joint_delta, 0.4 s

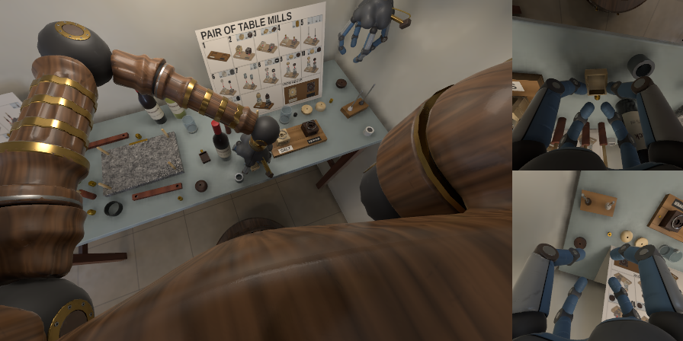R joints 73 106 -109 84 109 -73 -61, 651 -649 1098, 0 0 -100, 40 92 0, 70, tips 0 -45 179, 45 0 179, 0 45 178, -44 0 179. L joints -3 91 -119 117 68 -77 88, 437 -117 900, 24 12 -96, -78 61 -13, 37, tips 0 34 178, 34 -3 178, 0 -23 173, -22 0 173. Torso joints 397. Base. Camera 91 -24 1617, 36 -13 -92, -34 -94 0

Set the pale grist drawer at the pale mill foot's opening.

R500500500500500500500501t500501500i500500499m500501500r500500500 L491528500483561550220485t500493497i489509495m500500500r500500500 B500500500
